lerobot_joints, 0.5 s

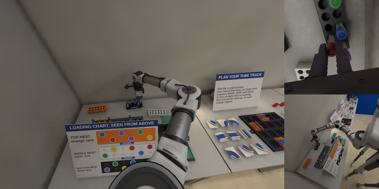R joints 31 96 -103 82 99 -78 123, 818 94 884, -1 2 -100, 96 28 -1, 15. Torso joints 668. Base. Camera 253 8 1466, 74 7 -67, 9 -100 0
{"j1.pos": 31.2, "j2.pos": 95.8, "j3.pos": -102.9, "j4.pos": 82.1, "j5.pos": 99.1, "j6.pos": -77.6, "j7.pos": 122.8, "grip.pos": 13, "t1.pos": 668.2, "forward.pos": 0.0, "left.pos": 0.0, "turn_left.pos": 0.0}

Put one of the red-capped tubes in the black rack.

{"j1.pos": 31.4, "j2.pos": 95.4, "j3.pos": -103.3, "j4.pos": 82.6, "j5.pos": 98.3, "j6.pos": -76.8, "j7.pos": 123.3, "grip.pos": 25, "t1.pos": 668.2, "forward.pos": -0.2, "left.pos": -0.2, "turn_left.pos": 0.0}
